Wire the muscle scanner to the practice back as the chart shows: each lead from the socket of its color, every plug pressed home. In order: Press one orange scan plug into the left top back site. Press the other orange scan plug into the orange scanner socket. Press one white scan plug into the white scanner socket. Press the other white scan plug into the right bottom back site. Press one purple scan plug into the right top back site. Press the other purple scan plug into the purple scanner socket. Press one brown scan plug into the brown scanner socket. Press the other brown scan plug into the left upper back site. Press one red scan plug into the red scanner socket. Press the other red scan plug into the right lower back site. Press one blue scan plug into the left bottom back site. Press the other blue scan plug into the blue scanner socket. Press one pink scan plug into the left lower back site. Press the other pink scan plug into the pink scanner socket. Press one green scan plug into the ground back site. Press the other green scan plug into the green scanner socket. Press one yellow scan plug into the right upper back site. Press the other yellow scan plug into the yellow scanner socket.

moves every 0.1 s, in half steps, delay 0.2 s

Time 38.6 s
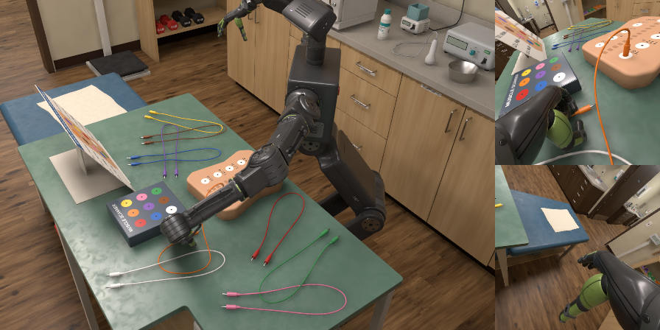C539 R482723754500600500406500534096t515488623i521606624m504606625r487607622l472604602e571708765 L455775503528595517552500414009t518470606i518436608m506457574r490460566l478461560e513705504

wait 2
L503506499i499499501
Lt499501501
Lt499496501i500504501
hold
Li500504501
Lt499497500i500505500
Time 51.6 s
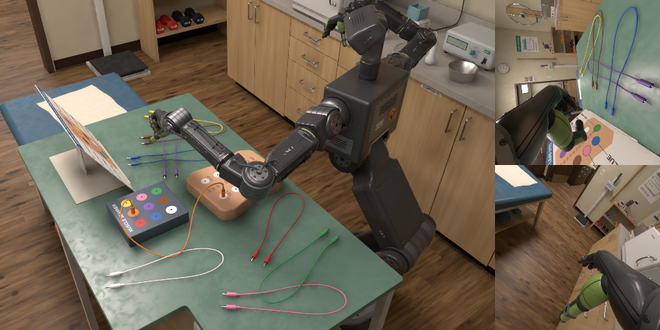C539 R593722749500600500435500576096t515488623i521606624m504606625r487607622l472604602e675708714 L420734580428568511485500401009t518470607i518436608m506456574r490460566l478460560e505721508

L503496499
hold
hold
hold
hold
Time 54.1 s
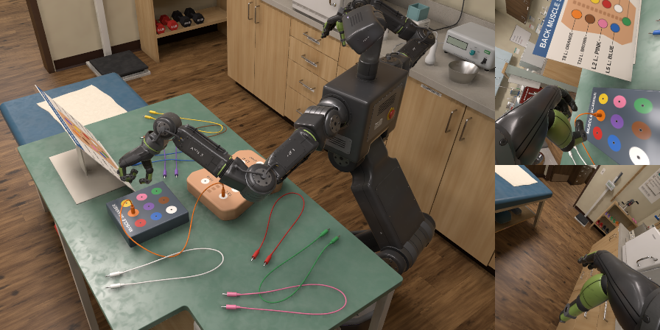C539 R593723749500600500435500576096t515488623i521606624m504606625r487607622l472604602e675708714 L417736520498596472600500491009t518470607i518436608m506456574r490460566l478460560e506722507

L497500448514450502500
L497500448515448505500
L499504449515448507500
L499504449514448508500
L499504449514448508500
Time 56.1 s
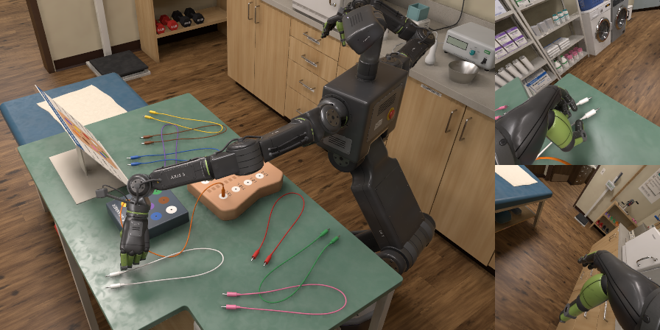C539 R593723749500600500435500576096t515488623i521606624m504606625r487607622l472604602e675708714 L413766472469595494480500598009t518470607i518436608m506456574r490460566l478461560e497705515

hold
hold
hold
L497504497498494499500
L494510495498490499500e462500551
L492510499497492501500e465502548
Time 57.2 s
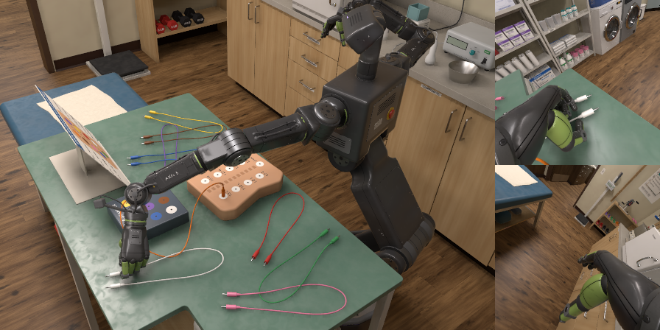C539 R593723750500600500435500576096t515488623i521606624m504606625r487607622l472604602e675708714 L412772470468594491472500596009t518470607i518436608m506456574r490460566l478461560e489706526

hold
hold
hold
L504494502501500498500
hold
hold
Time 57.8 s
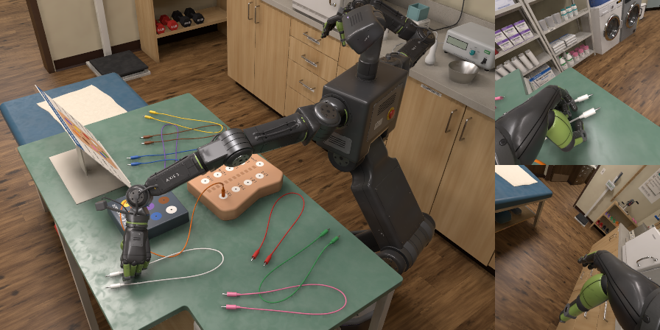C539 R593723749500600500435500576096t515488623i521606624m504606625r487607622l472604602e675708714 L413773469469595491472500596009t518470607i518436608m506456574r490460566l478461560e489705525

hold
Lt500495500i501505500
hold
Li501505500
Li500505500
Lt500499500i500505500
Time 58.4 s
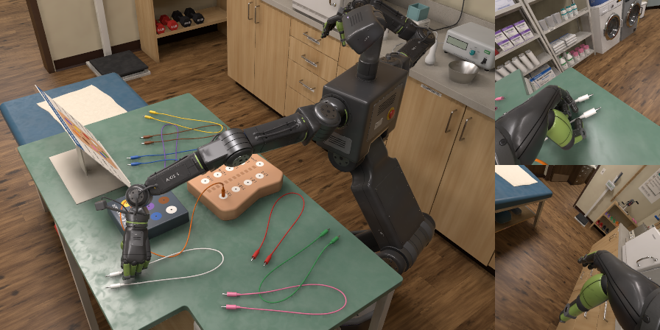C539 R593723749500600500435500576096t515488623i521606624m504606625r487607622l472604602e675708714 L413773470469595491472500596003t518466607i518440608m506456574r490460566l478461560e489705525

Lt500503500i500505500
Lt500504500i501505500
Lt500500499i500502499
Lt501493497i501505496m500500498r500500499l501500499
Lt500495500i500503499m500501500r500500501l501500500
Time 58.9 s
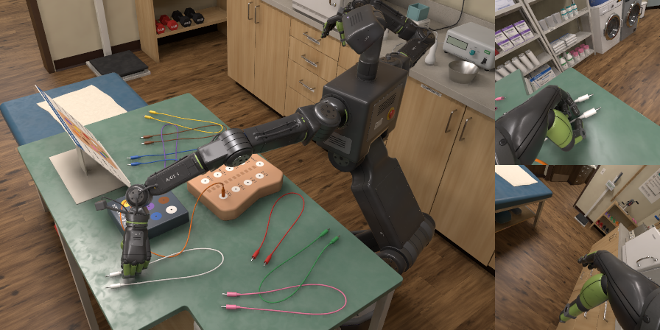C539 R593723749500600500435500576096t515488623i521606624m504606625r487607622l472604602e675708714 L413773470469595491472500596002t517468606i519446609m506456574r490460566l478461560e489705525

Lt500496501m500500501
Lt500498502m500500501r500500501
L502492501t500496500
L502482501t500495500
L502474501t500498499i500502499r500500499
L502468501t500498498i500503498m500500498r500500497l500500498
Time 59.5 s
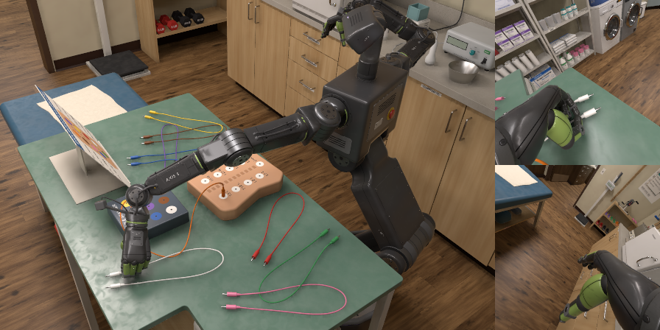C539 R593723749500600500435500576096t515488623i521606624m504606625r487607622l472604602e675708714 L413773470469595491473500596000t518461607i519448608m506457574r490460567l479461559e490705525

L501464503m500500497
L501460503m500500497r500500497l500500497
L502468501m500500497r500500497
L502484501i500502499r500499498l500500498
Lm500499498r500499498
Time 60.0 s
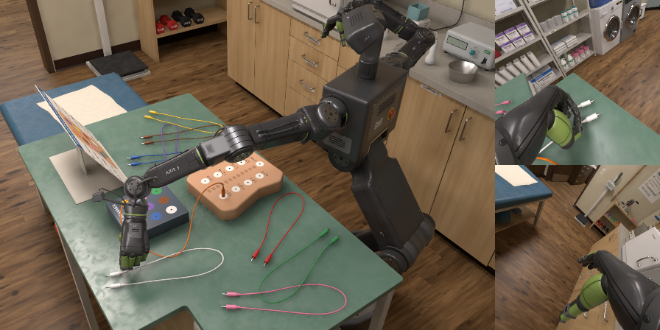C539 R593723749500600500435500576096t515488623i521606624m504606625r487607622l472604602e675708714 L413764470469595491472500596000t517460606i519449607m506457571r490460564l479460557e491700523

hold
Lm500500499
R502504501 L502502501
R502516501e500518500 L502514501e498516505
R502532501e499536502 L502528501501500498500e498532504
R502536501e497540501 L502532501e500540500
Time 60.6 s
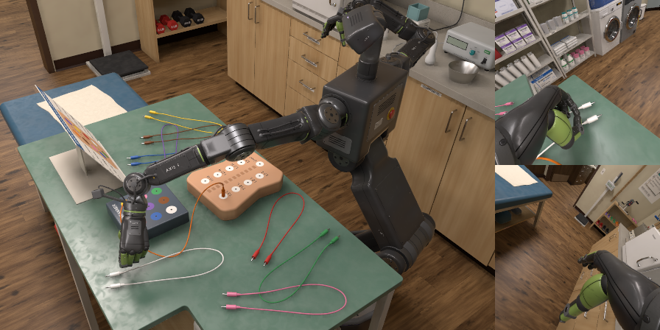C539 R593723749500600500435500576096t515488623i521606624m504606625r487607622l472604602e675708714 L413763469469595491472500596000t517460606i519449607m506456568r490459561l479460555e491699523

R502526501e499530502 L502524501500500500500e500528500
Re500514500 L502510501
Lt500499499
hold
hold
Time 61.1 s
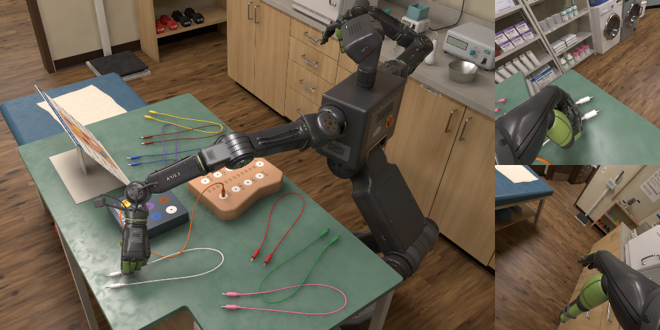C539 R593730749500600500435500576096t515488623i521606624m504606625r487607622l472604602e675716714 L413770469470595491473500596000t517460606i519449607m506456568r490459561l479460555e491707524

hold
L499496502i500501499
L496494505499498502500t500501500i500497500m500500501r500500501l500500501
L492492507t500507502i499490501m500501503r500500502l500500502
L489490510t500511500i498486501m500501504r500502503l500500503
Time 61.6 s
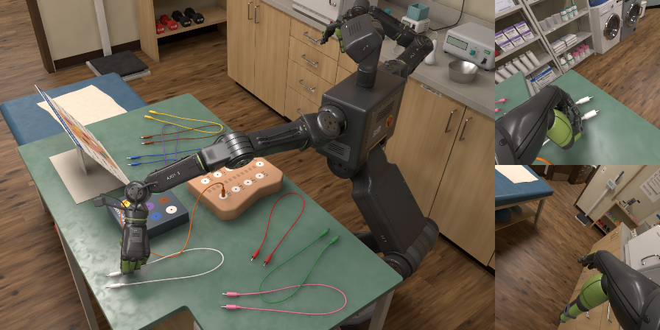C539 R593730749500600500435500576096t515488623i521606624m504606625r487607622l472604602e675716714 L413770470470595491472500596000t517461606i519449607m506456568r490459561l479460555e491707524

L486488511499498502500t500510500i498488500r500501503l500500502
L486490511m500500502l500500502
Lt500502500i500498500m500499502r500500502
Lr500500502
Lt500499500
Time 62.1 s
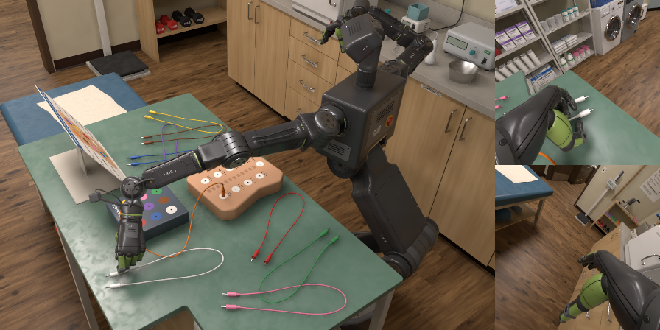C539 R593730749500600500435500576096t515488623i521606624m504606625r487607622l472604602e675716714 L409768472469594490471500596012t517472606i517434607m507457573r490460565l478460559e488709528

hold
L502500501
L506510496
L509520491
L510522487500498500500
L510520487
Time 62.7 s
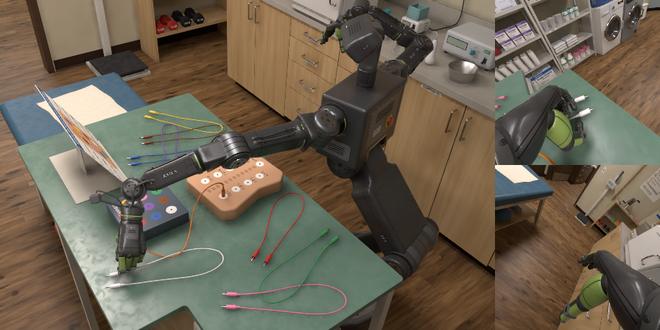C539 R593730749500600500435500576096t515488623i521606624m504606625r487607622l472604602e675716714 L410770472469595490471500596011t517471606i518434608m507456574r490460566l478460559e488710528

L510518492500500500500
L508514497
L504510500
L504508502
hold
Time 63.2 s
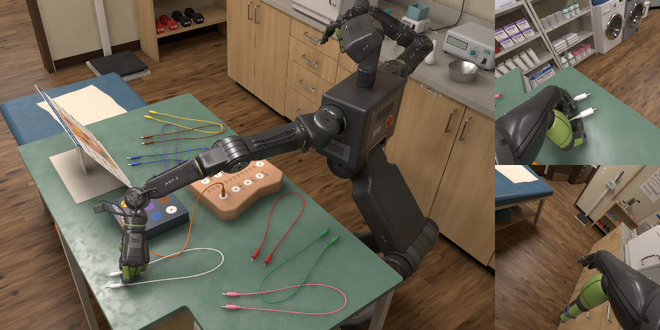C539 R593730749500600500435500576096t515488623i521606624m504606625r487607622l472604602e675716714 L412776469469595490470500595011t517471606i518434608m507456574r490460566l478460559e489712526

L502504501500500500500t500501501
Li500501500
hold
Lt499501501
Li499500500
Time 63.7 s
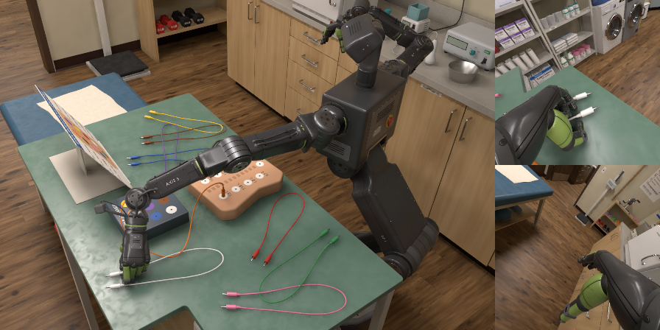C539 R593730749500600500435500576096t515488623i521606624m504606625r487607622l472604602e675716714 L412776469469594490470500596011t518471606i518435607m507456574r490460566l478460559e489712526

hold
Lt499499501i500502500
Lt499496501i500505501
hold
Lt500496500i501505500
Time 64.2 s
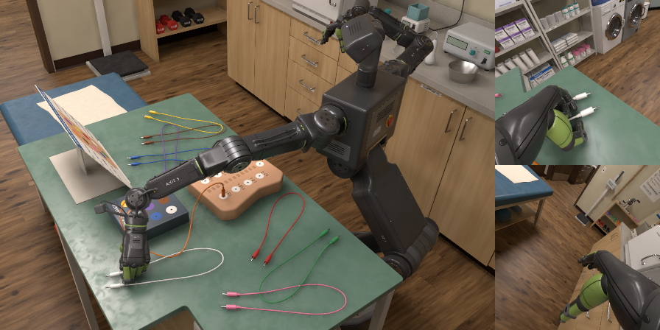C539 R593730749500600500435500576096t515488623i521606624m504606625r487607622l472604602e675716714 L412776469468594490470500596010t518471606i518436607m507456574r490460566l478460559e489712526

L501504498i501505500
Lt500498500i501505500
Lt499503500i500505500
Li500505500
Li500504500
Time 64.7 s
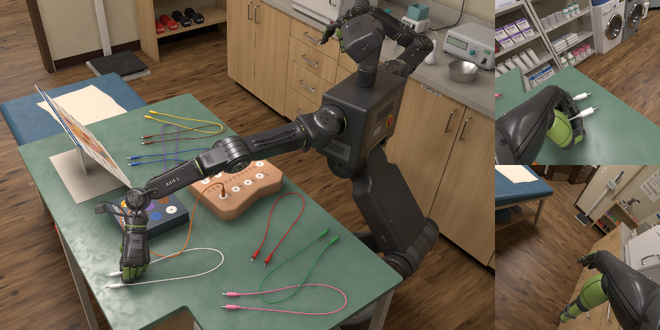C539 R593730749500600500435500576096t515488623i521606624m504606625r487607622l472604602e675716714 L412776469469594490470500596001t518466606i519444608m507456574r490460566l478460559e489713526

Lt500498500i500501499r500499499
Lt501492498i501505497m500500497r500500497l501500498
Lt501487495i502509494
Lt501488495i502510494m500500497r500500497l501500497
L500494500t501488495i502510494m500500497r500500497
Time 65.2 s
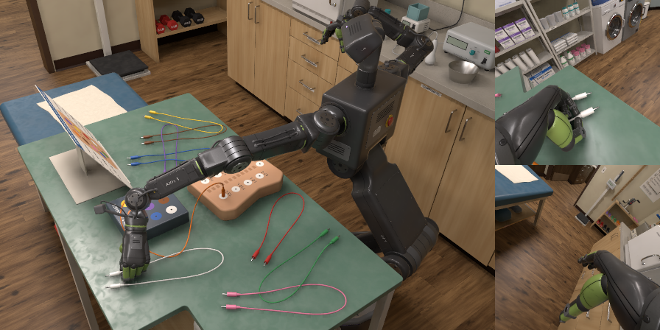C539 R593730749500600500435500576096t515488623i521606624m504606625r487607622l472604602e675716714 L412776469469594490470500596000t518465605i519448606m507456572r490460565l479460558e489713526

L500488500m500500497r500500497l500500498
L500478500t501490496i502509496m500500497r500500497l500500498
L500468500t501494498i501506498m500500497r500500497l500499498
L501462503t500495498m500500497l500499498
L501460503t500494497m500500497r500499497l500499498
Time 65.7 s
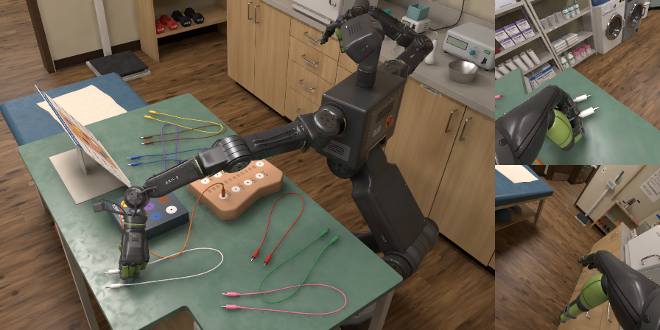C539 R593730749500600500435500576096t515488623i521606624m504606625r487607622l472604602e675716714 L412773469469595490470500596000t518463606i519449607m507456568r491460560l479460555e489711526

L502470501m500500497l500499498
L502486501t501493497m500499498l500499498
R502500501 Lm500499498r499499499
hold
hold
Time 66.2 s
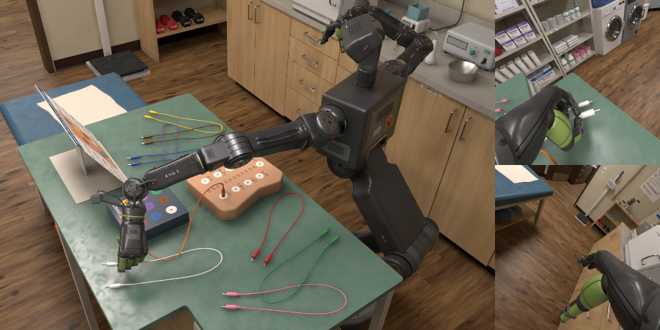C539 R593730749500600500435500576096t515488623i521606624m504606625r487607622l472604602e675716714 L412767469469594490470500596000t517464606i520449608m507456563r491459557l478458551e490707525

L503478503502504496500i500506496r500498499
L504452506502508495500
L503432512502520486500
L508424517504534476500
L511426520504540471500
L512434523501542470500
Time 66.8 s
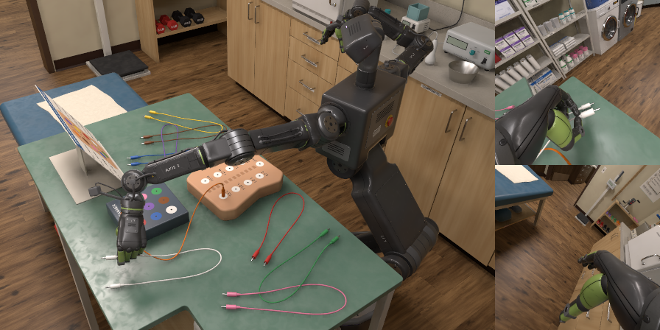C539 R593730749500600500435500576096t515488623i521606624m504606625r487607622l472604602e675716714 L412758470474596494478500598000t517464607i519449608m507455563r490457556l478458551e492703524

L512446527499544469500
L516456533497544468500
L519466540494542469500
L520470544492542470500
L521478545489544471500
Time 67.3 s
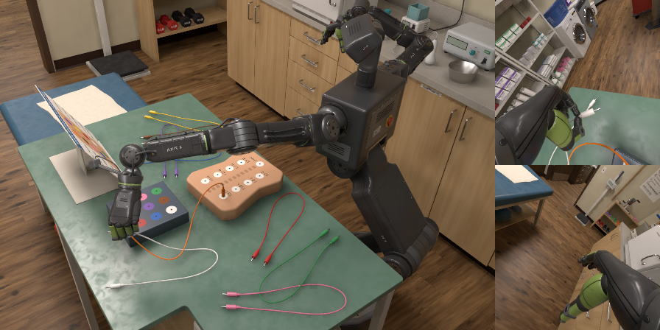C539 R593730749500600500435500576096t515488623i521606624m504606625r487607622l472604602e675716714 L417742477502600500519500598000t517464607i519449608m507455563r490457556l478458551e495694524

L520484547486544472500
L520490547486542474500e523464497
L520492547483542475500e523462502
L522494548482542476500e525462503
L522496548479542477500
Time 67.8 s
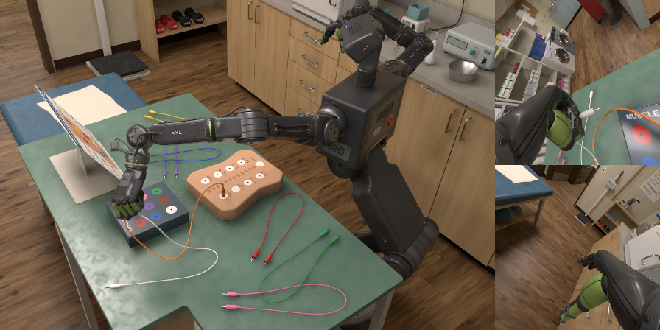C539 R593730749500600500435500576096t515488623i521606624m504606625r487607622l472604602e675716714 L423737488525595482557501582000t517464607i519449608m507455562r490457556l478458551e501684522

L524498548476544480500
L523500550477544483500
L525502551476542485500
L526504554474542486500
L527506556473542488500
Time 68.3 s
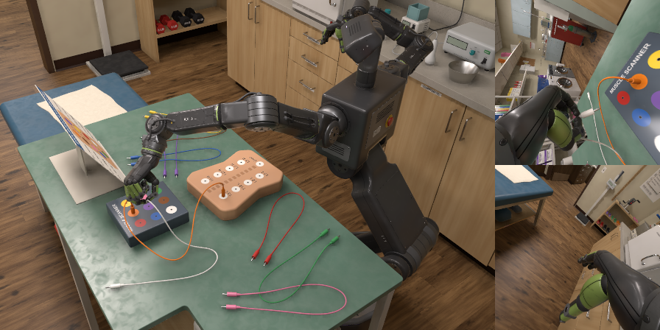C539 R593730749500600500435500576096t515488623i521606624m504606625r487607622l472604602e675716714 L429736500530582451585501552000t517464607i519449608m507455562r490457556l478458551e508674523

L528512559472542489500
L526526554473540492500e505492502
L523542546476536496500e495508498
L515548531483526499500t501492496i501507496
L508548512491512500500t501494497i501505497
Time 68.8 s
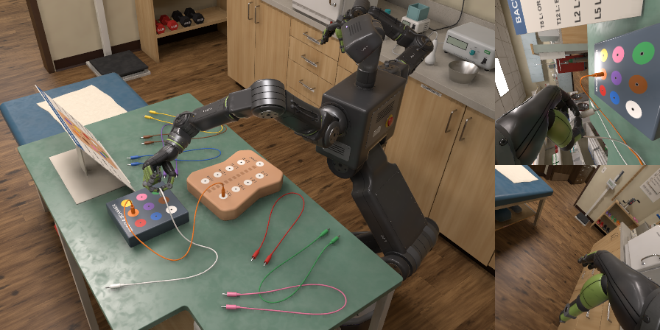C539 R593730750500600500435500576096t515488623i521606624m504606625r487607622l472604602e675716714 L436739514511561422599500514000t517464607i519449608m507455562r490457556l478458551e512667526

L503534503498504499500t501495498i501505498m500500502r500500501l500500501
Lt501494497i501505497
hold
L501498498500500500500t501495497i501505497m500500501r500501501l501501501
hold
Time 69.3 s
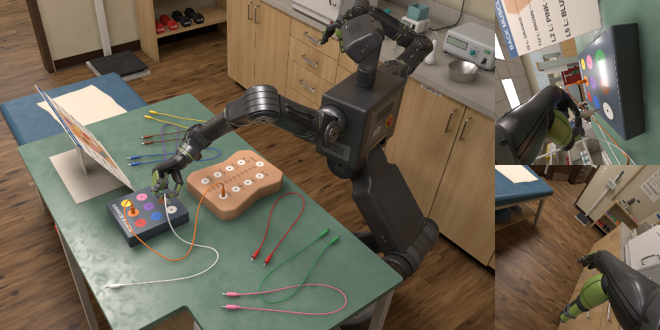C539 R593730749500600500435500576096t515488623i521606624m504606625r487607622l472604602e675716714 L437748518501554416600500502000t517464607i519449608m507455564r490457557l478458552e508670526

Lm500501502r500501502l501501501
L503502499
L506506496
L509508495
L509508495
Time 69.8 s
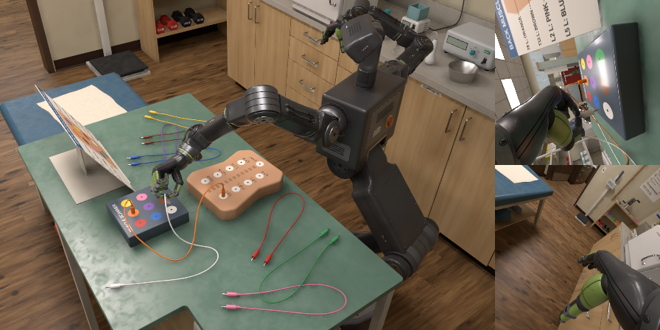C539 R593730749500600500435500576096t515488623i521606624m504606625r487607622l472604602e675716714 L438748518501554416600500502000t517464607i519449608m507456566r490458559l479459553e508671526

L505506494
L501506494
L498506495
L498508495
L499506497
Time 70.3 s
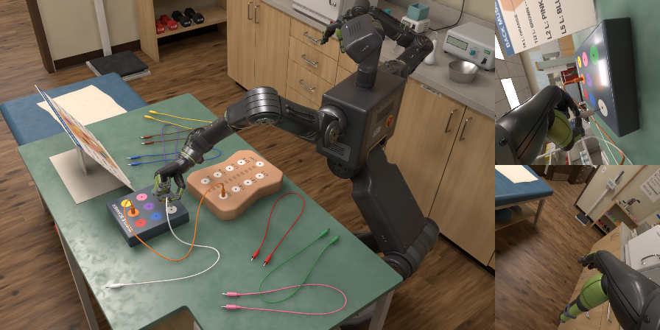C539 R593730749500600500435500576096t515488623i521606624m504606625r487607622l472604602e675716714 L439751516501554416600500502000t517464607i519449608m507456566r490459559l479460553e508671525

L502506501
L504504506
L504500511
L505500513t501495498m500500501l500500501
L505502513t501494497r500500501
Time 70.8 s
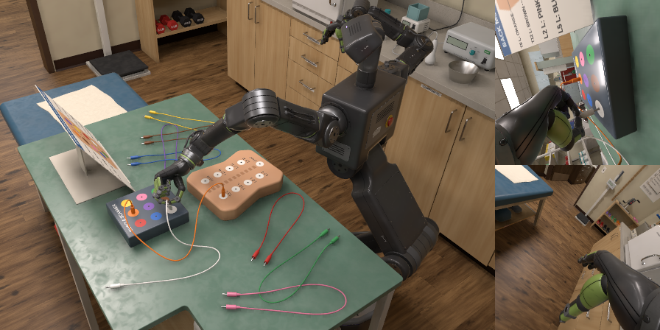C539 R593730749500600500435500576096t515488623i521606624m504606625r487607622l472604602e675716714 L439753516501554416600500502000t517464607i519449608m507456566r490459559l479460553e507673525

L504502515i501506497
L505504513t501493497i501507496
L503504508507500499500t501492496
L503504503518500499500i502508495
L502502501522500499500t502491496
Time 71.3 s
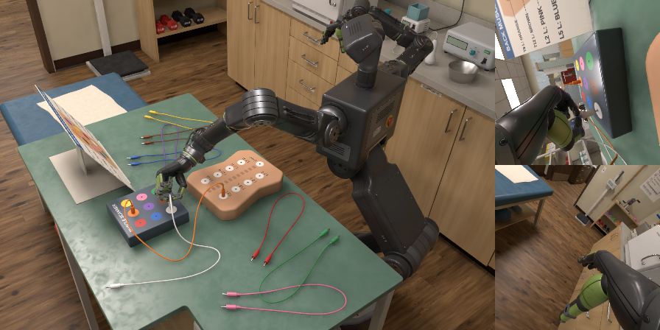C539 R593730749500600500435500576096t515488623i521606624m504606625r487607622l472604602e675716714 L440752520501554416600500501000t517464607i519448609m507456567r490459560l479460554e507673526

L503502499522500499500t502490495i502509494m500499500r500500499
L500502500517500501500i502510493m500499499l500500499
hold
Lt502489494i502511492
Lt502488494i502512492m500500499r499499499l500499499
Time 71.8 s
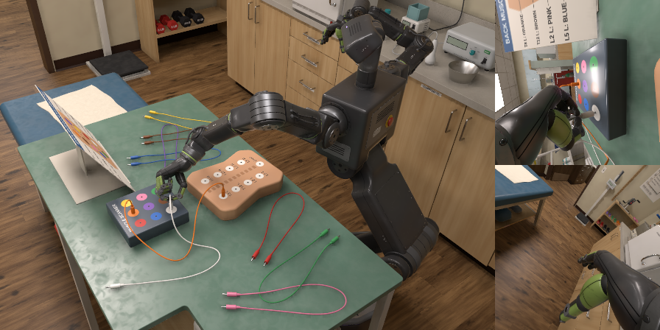C539 R593730749500600500435500576096t515488623i521606624m504606625r487607622l472604602e675716714 L440753520501568426600500501000t517464606i519448609m507456567r490459559l478460554e512672520

Lt502488493i502513491
L503504499t502487493
L503508499i503514490e493500506
L503512499t502486492
L500516500
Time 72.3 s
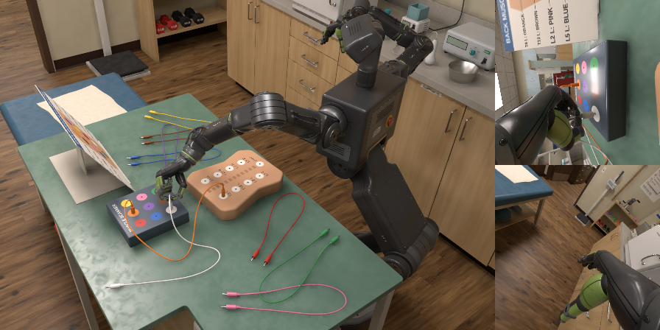C539 R593730749500600500435500576096t515488623i521606624m504606625r487607622l472604602e675716714 L440754521500568427600501501000t517464606i519448609m507456565r490458558l478459553e512672520

L501520498t503485491i504515489
L501520498
L503516499t504484490i504516488
hold
Lt504483490i504517487m500500499r500500499
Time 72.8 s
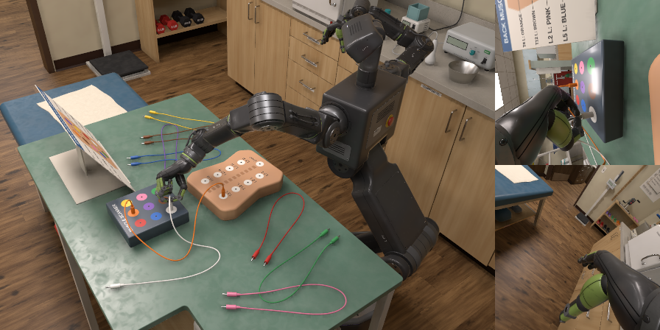C539 R593730750500600500435500576096t515488623i521606624m504606625r487607622l472604602e675715714 L440755521500568427600501501000t516464606i519448609m507456565r490458558l478459553e510673521

Lt504482489i504518486
Ll500500499
L501508498t503485491i503514489m500500501r500500501l501501500
L501500498t502495497i501502495m499500502r501502503l501501503
L500498500t502505501i499490498m499501507r500502506l501502504
L500496500t501508500i498487499m500501505r500501504l500501506
Lt501510501i498487501m500500503
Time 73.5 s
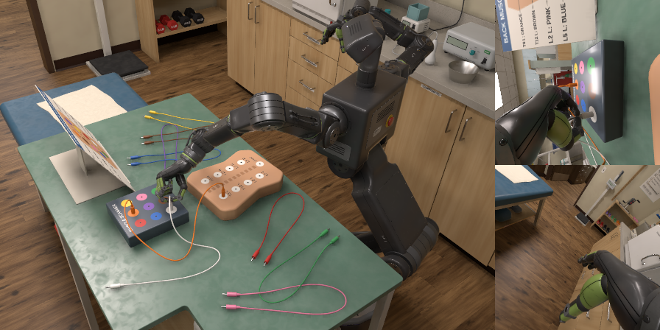C539 R593730750500600500435500576096t515488623i521606624m504606625r487607622l472604602e675716714 L440755521501568427600501501000t516463606i519447609m507456565r490458559l478459553e511673521

Lt500506500i499494501m500500502r500500502l500500503
L500498500t500502500i500499500m500500504r500500502
Lr500500502
Li500501500r500500502
hold
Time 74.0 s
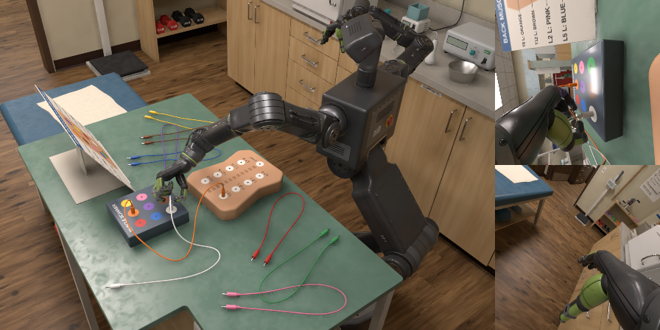C539 R593730749500600500435500576096t515488623i521606624m504606625r487607622l472604602e675716714 L440755521501568427600500501012t518472606i517434608m506457572r490460564l478461559e511673521

hold
L498500499
hold
hold
L501476518t500499500i500501500
L499452530503496499500t500498499i500502499
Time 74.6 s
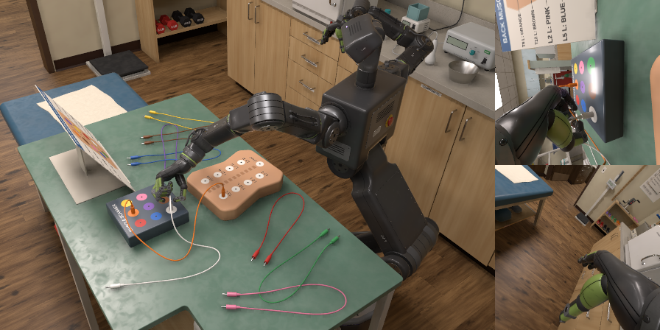C539 R593730749500600500435500576096t515488623i521606624m504606625r487607622l472604602e675716714 L440755521501568427600500501012t518472606i517434608m506457574r490460566l478461559e511673521

L492426514511484501500t500499500i500501500
L484414486519472502500t500497499i501503499m500500499r500500499
L479432455527464503500t500500501i500500501m499500500r500500501
L474462431530458507500e508510482
L472482421529456509500m500500501r500500501e499520482
